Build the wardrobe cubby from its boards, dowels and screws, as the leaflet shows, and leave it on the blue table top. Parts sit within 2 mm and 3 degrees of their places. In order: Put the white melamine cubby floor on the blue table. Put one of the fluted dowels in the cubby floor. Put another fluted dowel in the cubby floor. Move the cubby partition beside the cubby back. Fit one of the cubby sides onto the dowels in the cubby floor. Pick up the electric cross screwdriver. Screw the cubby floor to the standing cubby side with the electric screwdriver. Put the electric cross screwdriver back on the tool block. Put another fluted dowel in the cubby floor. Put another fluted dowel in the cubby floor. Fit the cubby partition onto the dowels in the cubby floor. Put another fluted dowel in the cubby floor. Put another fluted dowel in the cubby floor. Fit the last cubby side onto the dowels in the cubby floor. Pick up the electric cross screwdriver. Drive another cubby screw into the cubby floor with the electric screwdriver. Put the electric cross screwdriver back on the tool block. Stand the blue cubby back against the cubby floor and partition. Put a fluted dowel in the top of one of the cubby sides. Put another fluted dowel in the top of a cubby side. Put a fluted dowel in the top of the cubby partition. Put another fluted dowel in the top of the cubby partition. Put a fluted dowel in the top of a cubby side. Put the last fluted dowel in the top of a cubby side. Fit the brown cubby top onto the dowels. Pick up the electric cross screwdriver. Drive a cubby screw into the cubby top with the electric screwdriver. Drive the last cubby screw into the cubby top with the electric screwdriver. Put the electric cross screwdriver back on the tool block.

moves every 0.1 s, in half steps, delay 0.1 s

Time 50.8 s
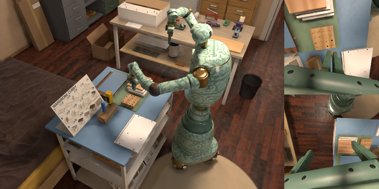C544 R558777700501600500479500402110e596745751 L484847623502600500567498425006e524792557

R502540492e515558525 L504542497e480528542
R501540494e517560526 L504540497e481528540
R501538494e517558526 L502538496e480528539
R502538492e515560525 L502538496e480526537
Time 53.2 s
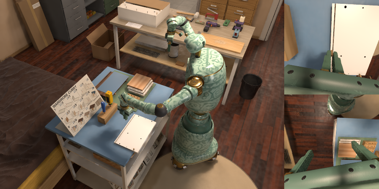C544 R558794700500600499479499402110e592764753 L468871557502600500582498442006e533808522

L471538374500488500500
L470538376497488501500
L473542388497488501500
L478542410497490501500
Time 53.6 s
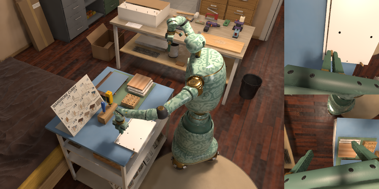C544 R558794700500600499479499402110e592764753 L462877533502600500586498449006e533811523

L486528449
L494512484
hold
hold
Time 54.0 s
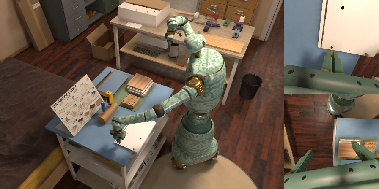C544 R558794700500600499479499402110e592764753 L459883521502600499588498453006e529814530

hold
hold
L497504501
L496504500
hold
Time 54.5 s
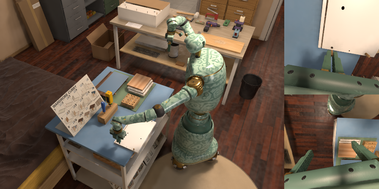C544 R558794700500600499479499402110e592764753 L459883521502600499588498453006e529814530

L498504499
hold
hold
L504512500
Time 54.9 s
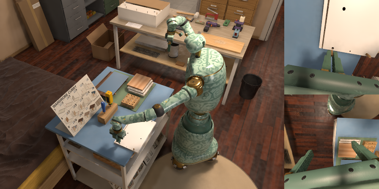C544 R558794700500600499479499402110e592764753 L458883521502600499588498453006e528814531

L507518503
L505516503
L503512499
L499512497
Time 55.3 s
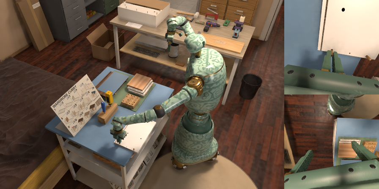C544 R558794700500600499479499402110e592764753 L459885522502600499588498453006e529815529

L499512497
L498512499
L499512497
hold
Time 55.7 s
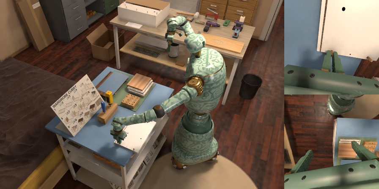C544 R558794700500600499479499402110e592764753 L459887522502600499588498453006e529816530

hold
L498518499
L498528499
L498532499
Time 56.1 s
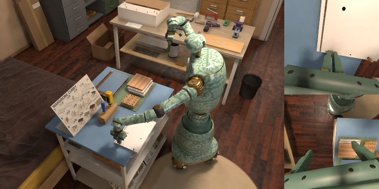C544 R559794700500600499479499402110e592764753 L460888522502600499588498453006e528817532

L499534502
L500522500
L500510500503502499516
L500508500
